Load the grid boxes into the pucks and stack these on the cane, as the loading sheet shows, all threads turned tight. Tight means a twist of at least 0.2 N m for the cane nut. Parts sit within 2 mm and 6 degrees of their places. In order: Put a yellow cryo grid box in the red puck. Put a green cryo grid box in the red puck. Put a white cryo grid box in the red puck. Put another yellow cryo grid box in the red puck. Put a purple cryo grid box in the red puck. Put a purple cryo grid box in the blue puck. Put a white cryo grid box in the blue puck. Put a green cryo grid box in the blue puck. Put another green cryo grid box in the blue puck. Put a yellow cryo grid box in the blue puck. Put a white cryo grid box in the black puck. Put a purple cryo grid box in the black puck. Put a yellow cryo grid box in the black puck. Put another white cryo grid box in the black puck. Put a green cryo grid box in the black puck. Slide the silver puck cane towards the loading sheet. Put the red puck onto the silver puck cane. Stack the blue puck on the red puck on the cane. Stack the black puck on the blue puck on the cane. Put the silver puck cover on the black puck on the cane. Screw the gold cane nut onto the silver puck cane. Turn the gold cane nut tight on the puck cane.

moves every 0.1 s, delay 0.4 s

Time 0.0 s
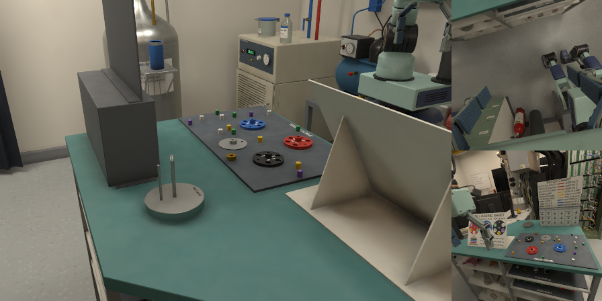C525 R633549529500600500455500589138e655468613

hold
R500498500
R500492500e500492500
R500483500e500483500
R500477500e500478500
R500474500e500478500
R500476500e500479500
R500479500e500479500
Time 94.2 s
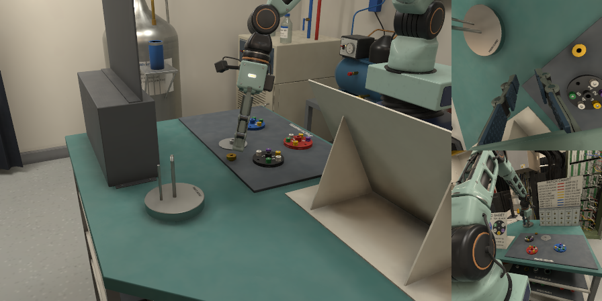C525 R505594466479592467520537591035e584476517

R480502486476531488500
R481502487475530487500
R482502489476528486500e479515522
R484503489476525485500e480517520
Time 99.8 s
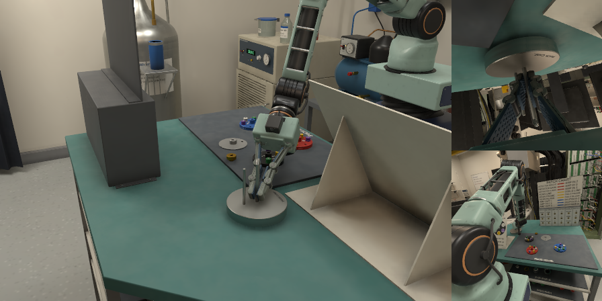C525 R517607434468553421593500462007e567493524

R503493511500500500514
R506488517
R508486519
R505491514
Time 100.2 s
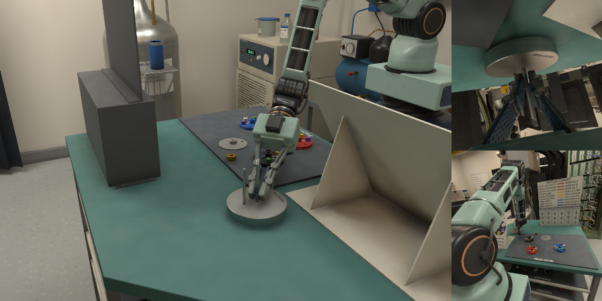C525 R517607434468553421593500463013e567493525

hold
hold
hold
R500496509505497504500
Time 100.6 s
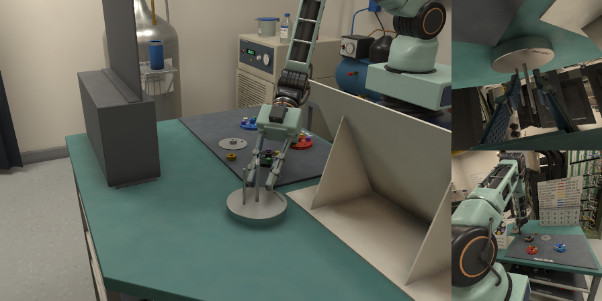C525 R520602442468553421593500462027e569487529

R500491518510493507500
R500487524513490509500
R501488528515489510500
R504489532517487511500
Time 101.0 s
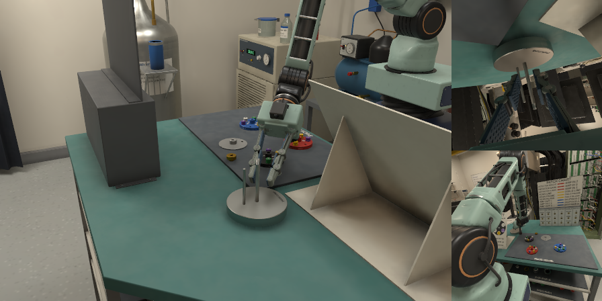C525 R520601442468553421593500463027e569487529

R507490534518485511540
R510492538519482511540
R513494541520480511540
R516496542520479510540
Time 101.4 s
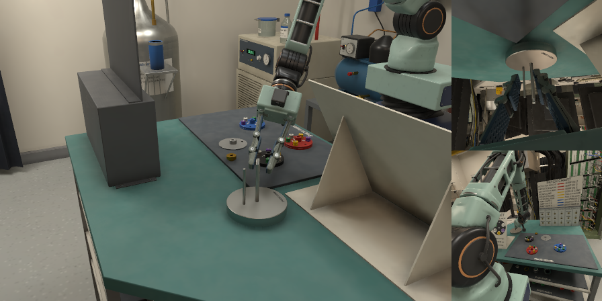C525 R520596453471564429596521480027e577475534

R519498542520477509540
R521500543521475508540
R523501543521474508530
R523502543520473506500
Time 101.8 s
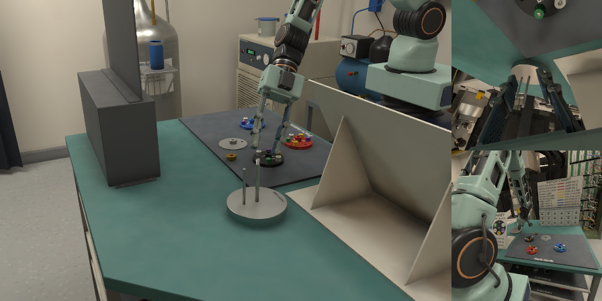C525 R524593468476576440592537509046e583467538

R522502542519473504500
R521504541518474502500
R522506539517474501500
R521510536516475500500
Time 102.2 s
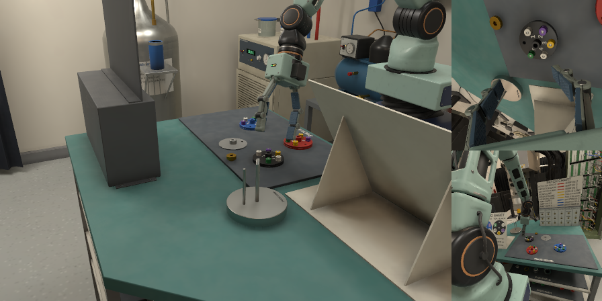C525 R534592489483590460572539558104e596458537

R520513532515476499500
R517517526513478498500
R515519521512480497500
R513520516510483497500
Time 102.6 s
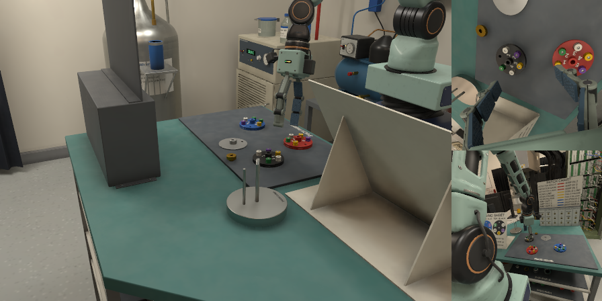C525 R543594506491597478541523588104e601456536

R510518511508486497500
R506511506505492498500
hold
hold
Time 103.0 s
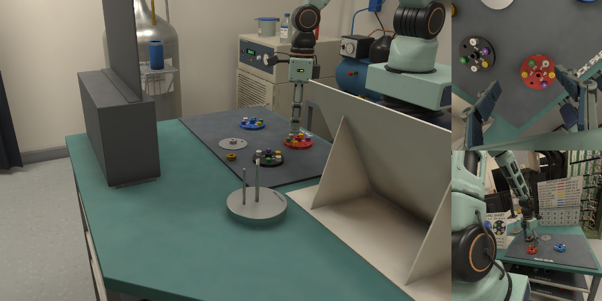C525 R549600516497600493514508599104e599458532

R500508500
R500515500
R500516500
R500513500500500500469
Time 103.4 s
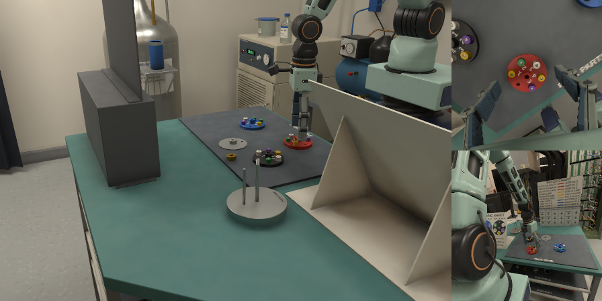C525 R552605519500600500501500600104e597460529

R500509499
hold
R500501500
hold
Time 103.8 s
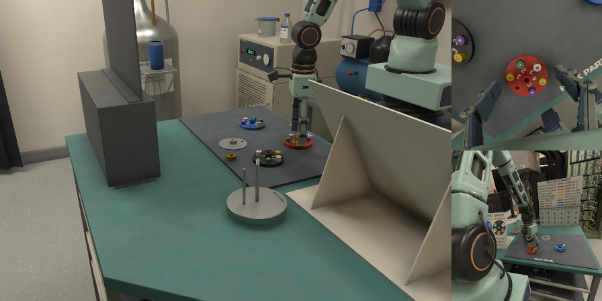C525 R552611519500600500501500600104e593464527

hold
hold
hold
R500491500
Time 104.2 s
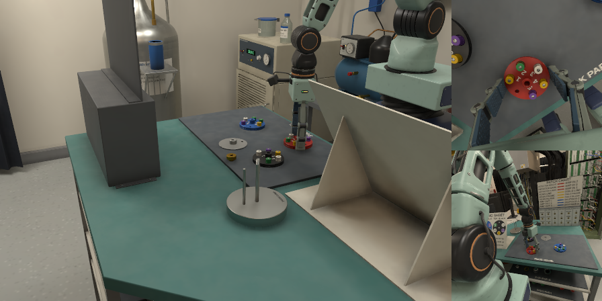C525 R552612519500600500501500600083e592464527

R499481499500501500500
R494471493500508500500
R487466487500517500500
R479468480500523500500
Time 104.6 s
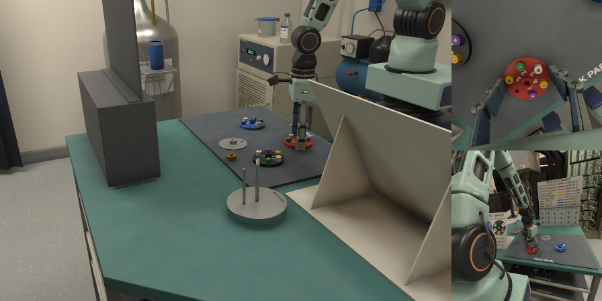C525 R552611519500600500501500600083e593464527

R473472475500526500500
R470478473500527500500
R469479472500527501500
R469479472500528501500
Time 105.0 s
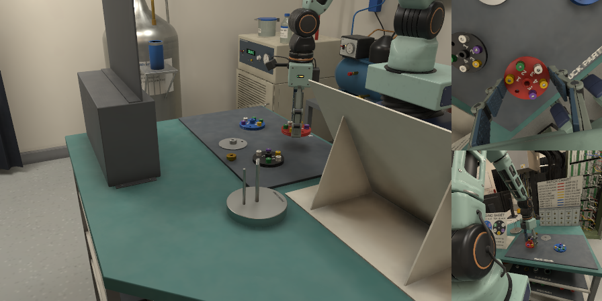C525 R546598514500600500523500597083e601459526

R469480472499528501500
R469483472499527501500
R468483471500527501500
R468486470500527501500
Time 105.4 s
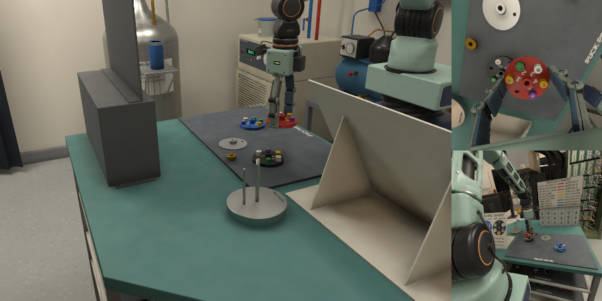C525 R533588502501600501560499580083e600464518

R468489470499527501500
R467493470499527501500
R467497469500528501500
R467500469500528501500
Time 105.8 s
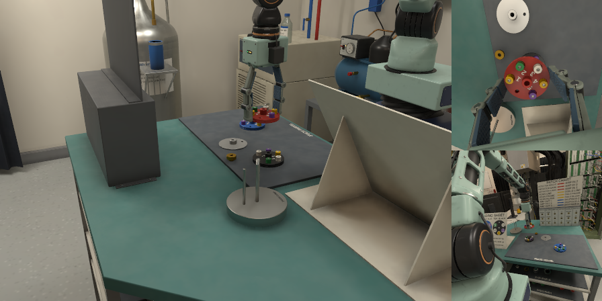C525 R521582491500600501585499553083e597469512

R469501471499527501500
R476502479499527501500
R485503487499525501500
R493501493499516502500
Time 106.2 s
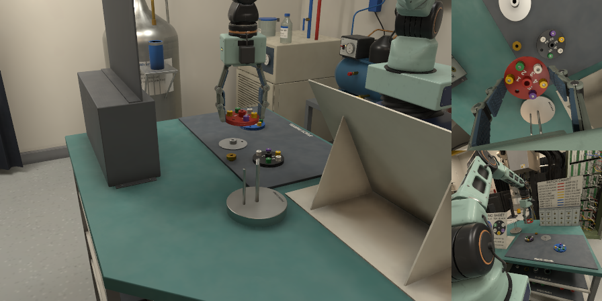C525 R506580476501600501600499509083e586488503

R498500498499505501500
hold
R500499500500500500500
hold
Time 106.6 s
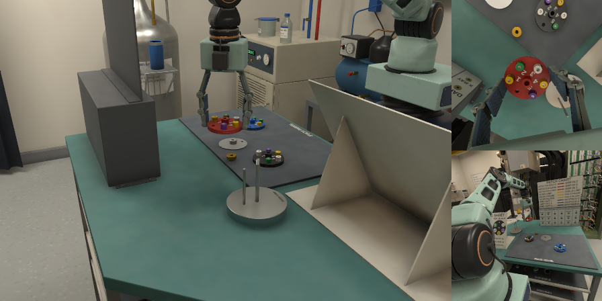C525 R499581470501600501597499477083e580498502

hold
B500503500
B500509500
B500515500
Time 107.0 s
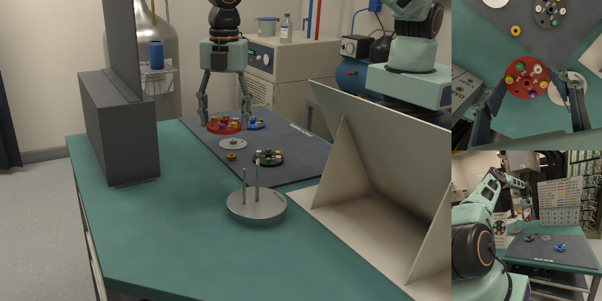C525 R499581469500600500597500475083e580498502

B500521500
B500526500
B500530500
B501533500
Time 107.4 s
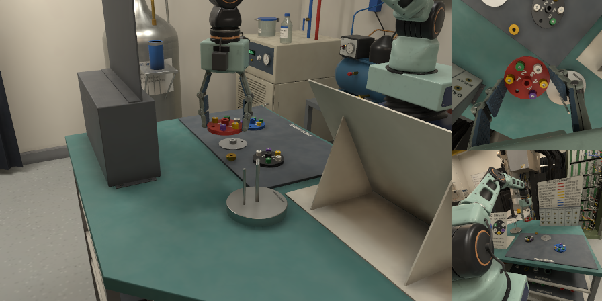C525 R500581466500600500597500475083e581498499

B501534500
B501535499
B500534499
B500532500
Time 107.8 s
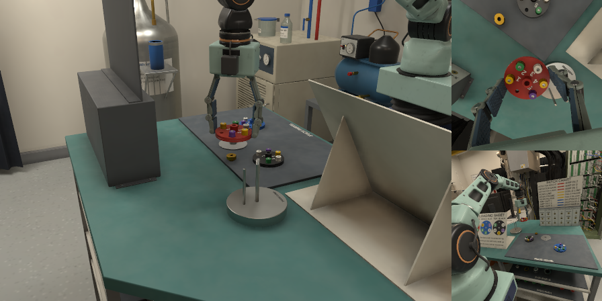C525 R505581457500600500597500475083e585498491

B500529500
B501525500
B501520500
B500514500
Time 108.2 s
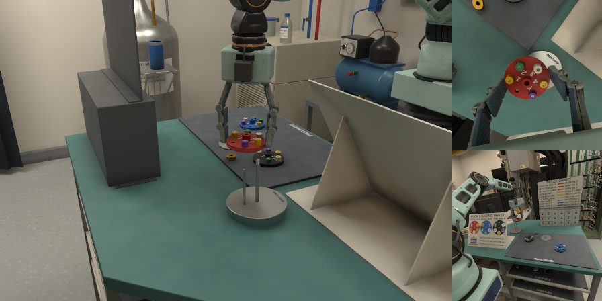C525 R511581443500600500597500475083e591498477

B500508500
hold
hold
hold
